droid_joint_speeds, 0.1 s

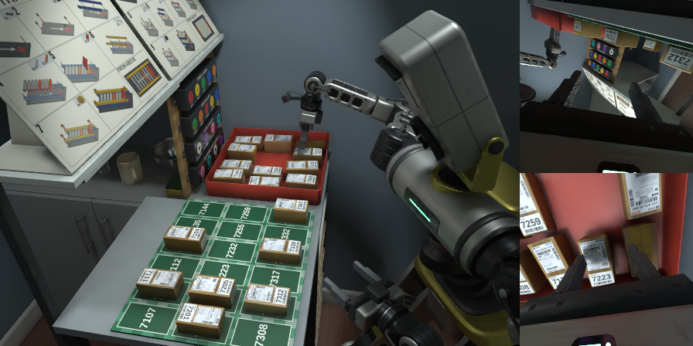R joints 108 130 -87 99 -97 98 -9, 138 -639 87, 16 -6 -98, -39 -92 -1, 68. L joints 4 47 -58 142 23 -10 3, 244 -36 79, 33 -94 0, 94 33 0, 76. Torso joints 367. Base. Camera 546 568 783, -17 -82 -54, -97 23 -5

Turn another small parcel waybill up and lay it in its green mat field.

[-0.13, -0.05, 0.11, -0.69, -0.01, -0.08, -0.64, 0.38, 0.00, 0.00, 0.00, 0.00, 0.00, 0.00, 0.00, 0.31, 0.000, 0.000, 0.000, 0.00]
